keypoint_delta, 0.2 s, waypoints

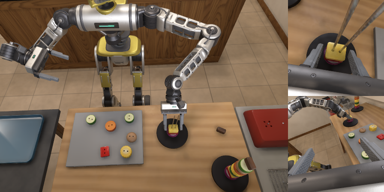R -380 608 531, 93 34 -14, -16 4 -99, 110. L 110 805 331, 1 72 -69, -100 0 -1, 60. Camera 1732, -3 85 53, 100 3 0

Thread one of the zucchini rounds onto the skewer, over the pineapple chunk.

R500500500500500500501500500 L500494515
